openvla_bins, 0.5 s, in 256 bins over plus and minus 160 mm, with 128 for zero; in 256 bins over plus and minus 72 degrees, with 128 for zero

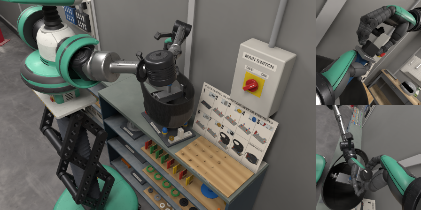R 59 -222 1333, 3 78 62, -30 -59 75, 49, tips 15 15 124, 23 79 126, 6 79 125, -10 40 66, -21 39 59. L 78 -137 1336, 47 60 -65, -86 47 -18, 0, tips 19 -60 119, 23 -66 124, 5 -33 79, -9 -24 88, -20 -36 96. Base. Camera 1095, 0 -78 -62

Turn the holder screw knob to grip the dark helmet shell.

128 128 128 127 50 66 131 128 128 128 128 128 128 128 128 128 128 128 128 128 128 128 128 128 128 128 128 128 0 128 128 128 128 128 128 128 128 128 128 128 128 128 128 128 128 128 128
